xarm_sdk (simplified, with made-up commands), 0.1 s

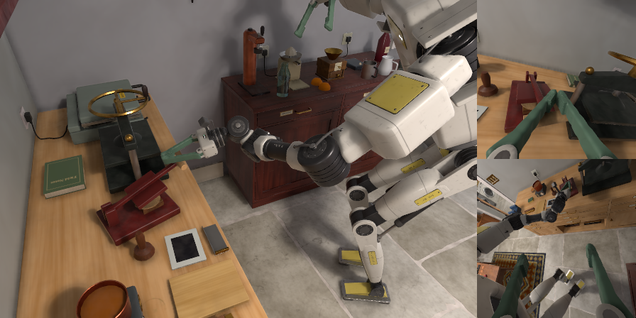R 404 -87 455, 21 65 -73, 68 -63 -37, 124. L 832 322 154, 88 40 -26, 44 -89 12, 0. Camera 455 1117 770, 14 -79 -59, -99 -17 -1
right.set_servo_cartesian([403.6, -86.9, 454.9, -153.2, -35.1, 31.0])
right.set_gripper_position(850)
left.set_servo_cartesian([831.5, 322.2, 154.0, 155.8, -73.4, 49.7])
left.set_gripper_position(0)

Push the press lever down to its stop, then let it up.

right.set_servo_cartesian([404.8, -86.5, 454.4, -153.3, -35.1, 31.0])
left.set_servo_cartesian([839.8, 334.2, 192.9, 156.5, -68.4, 48.5])
left.set_gripper_position(2)
